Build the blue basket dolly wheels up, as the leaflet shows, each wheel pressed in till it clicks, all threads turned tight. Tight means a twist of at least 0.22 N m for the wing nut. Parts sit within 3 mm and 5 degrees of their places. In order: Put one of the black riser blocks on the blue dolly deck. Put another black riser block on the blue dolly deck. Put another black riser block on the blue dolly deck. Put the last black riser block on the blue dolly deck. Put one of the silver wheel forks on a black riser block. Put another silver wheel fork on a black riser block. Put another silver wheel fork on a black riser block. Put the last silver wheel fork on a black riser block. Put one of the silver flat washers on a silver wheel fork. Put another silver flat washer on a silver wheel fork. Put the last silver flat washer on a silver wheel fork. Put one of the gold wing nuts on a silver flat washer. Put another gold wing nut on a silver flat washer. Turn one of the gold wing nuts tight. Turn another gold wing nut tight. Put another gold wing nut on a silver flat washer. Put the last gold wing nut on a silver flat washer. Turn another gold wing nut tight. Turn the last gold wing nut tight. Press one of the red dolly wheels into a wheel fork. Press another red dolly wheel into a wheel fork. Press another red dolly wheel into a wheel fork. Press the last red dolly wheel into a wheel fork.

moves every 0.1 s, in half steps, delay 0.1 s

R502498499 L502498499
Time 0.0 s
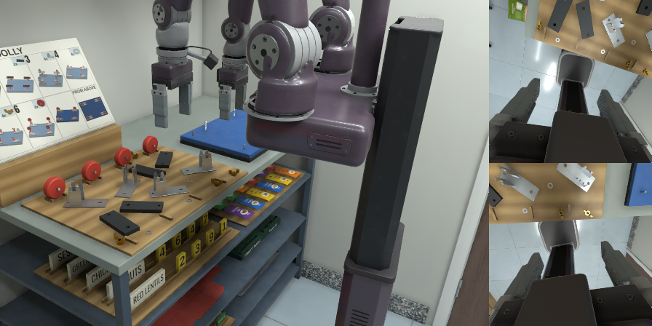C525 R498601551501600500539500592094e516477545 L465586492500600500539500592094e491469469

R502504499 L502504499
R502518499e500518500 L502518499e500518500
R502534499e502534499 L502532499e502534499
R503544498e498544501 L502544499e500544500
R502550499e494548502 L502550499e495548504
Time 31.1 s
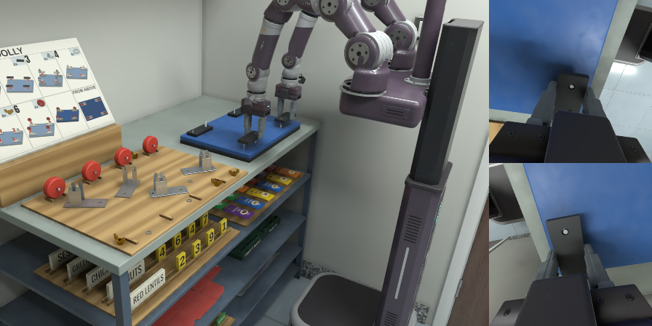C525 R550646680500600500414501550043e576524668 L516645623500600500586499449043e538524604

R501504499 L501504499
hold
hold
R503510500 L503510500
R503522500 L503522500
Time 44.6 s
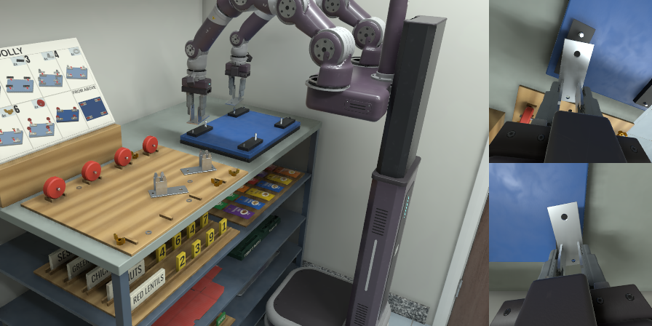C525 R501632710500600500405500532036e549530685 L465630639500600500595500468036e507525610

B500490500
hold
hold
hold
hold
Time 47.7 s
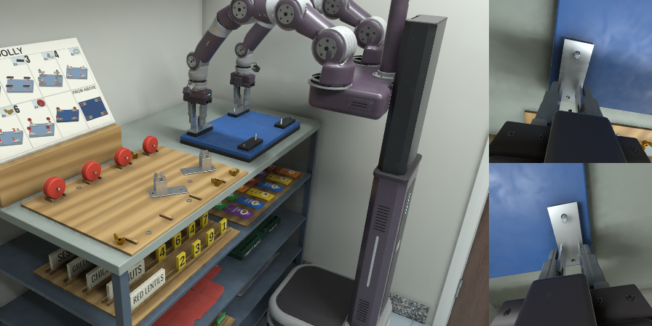C525 R505643710500600500413500550036e549536687 L464642642500600500586500450036e506536614

hold
hold
R503502497500502500515 L503500500500500500515
hold
R503502497500500500500
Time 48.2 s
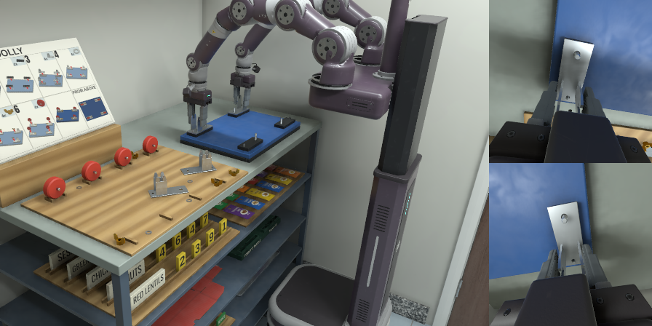C525 R505644710500600500414500551051e549537687 L464642642500600500586500449051e505536614

L501498499
R503490500 L501490499
R503476500 L501474499
R503454494500504500500 L510450499500508500500
R503430486500510500500 L523428497500524500500
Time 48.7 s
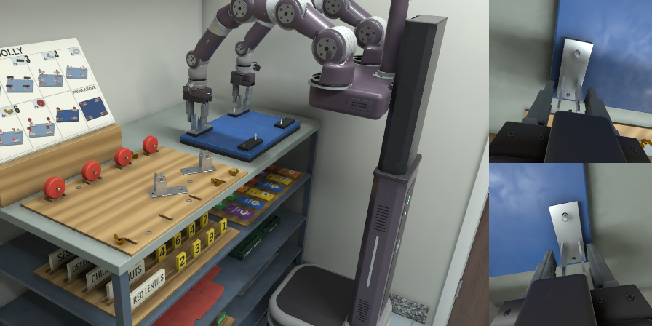C525 R505637709500600500415500552051e550532687 L465635642500600500584500445051e507531613

R507432462500524500503 L545434497500548500504
R512458429500544500500 L572464496500574500500
R512482412499556499500 L572488496499576499500
R511494408499560499500 L554496498499558499500
R509500421499552501500 L531498497500534500500
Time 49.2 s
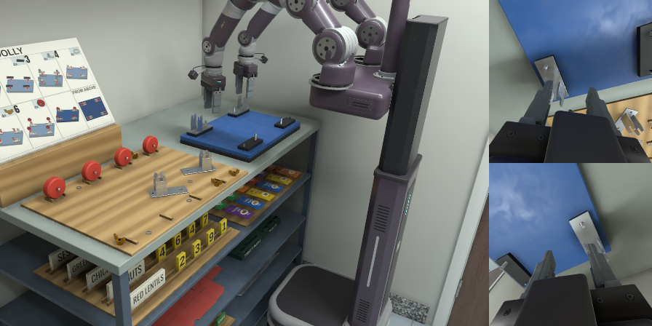C525 R507629689500600501446499584054e552520676 L480628641500600500541500409055e515518613

R507500445499538501500 L513500499500514500500
R506498469499522499503
hold
hold
hold
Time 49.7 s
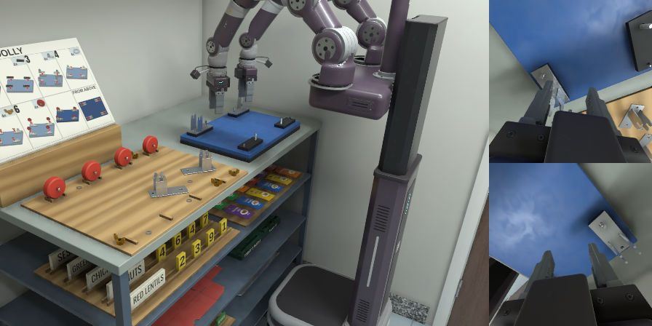C525 R508629684500600500458500591057e552518671 L481628642500600500538500407055e516517614

R501498499
hold
hold
hold
B499502500
B498508500
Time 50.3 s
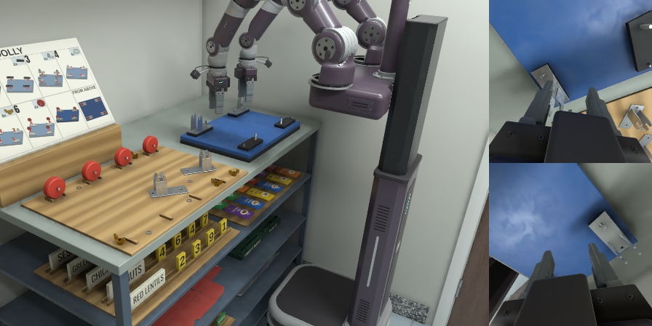C525 R508629683500600500458500591057e552518671 L481628641500600500538500408055e516517613

B496517500
B494526500
L499498490 B491534500
B489541499
B488548499
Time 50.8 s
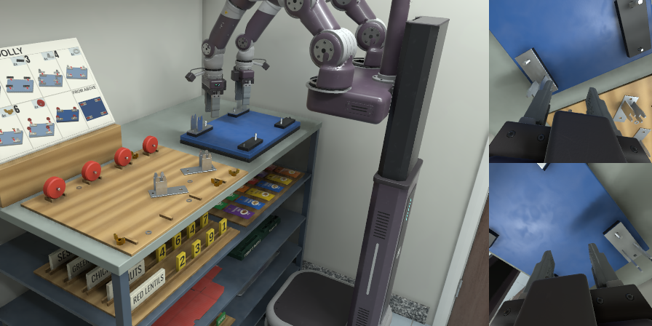C525 R503629665500600500458500591057e547518655 L476628623500600500538500407055e512517598

B486553500
B485557500
B484562500
B484565499
B483566499
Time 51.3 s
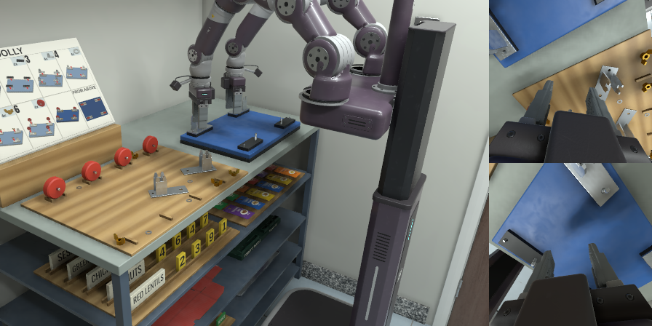C525 R495629636500600500458500591057e538518623 L467628594500600500538500407055e502517566

B483565500
B483564500
B484562500
B485559499
B486555499
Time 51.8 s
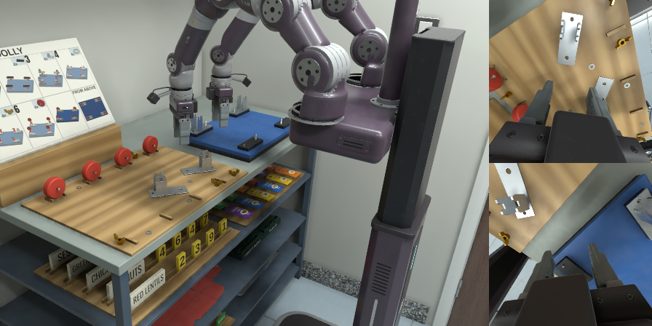C525 R485629601500600500459500591057e528518589 L457628559500600500538500407055e492517531

B487549500
B489543500
B491535500
B493528500
B495519500
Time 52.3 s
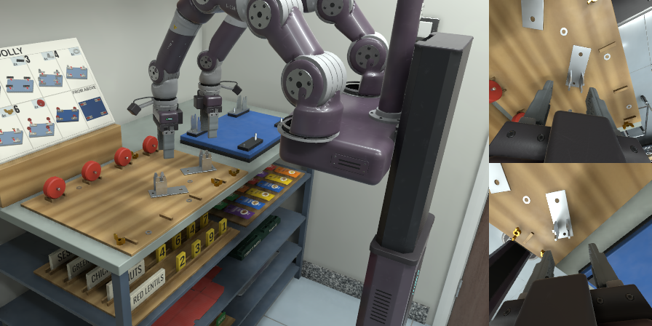C525 R478629579500600500459500591057e522518567 L451628536500600500538500407055e486517509

B498510500
hold
hold
hold
hold
